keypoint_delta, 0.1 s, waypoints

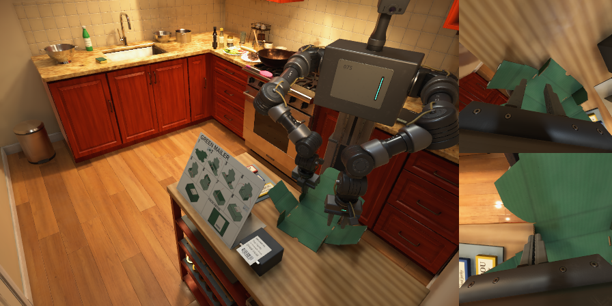R 360 858 924, 18 96 20, 74 0 -67, 2. L 400 775 664, 5 99 10, -96 2 27, 36. Base. Camera 924, 2 58 81, 100 -3 0

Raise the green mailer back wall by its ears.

R481503506523489521517489527 L472505512517499519508498496 B500500500
